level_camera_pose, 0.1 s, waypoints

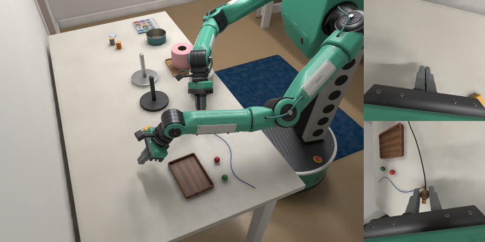R 51 834 861, 2 79 -61, -53 53 66, 20. L -169 846 634, -57 82 -7, -26 -10 96, 1. Camera 1676, -2 72 70, 100 3 0
R513709465502579439447553566020 L458711408443582493474490596001

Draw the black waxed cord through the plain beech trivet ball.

R516711468495586449436536568000 L457712416442581489475494597000
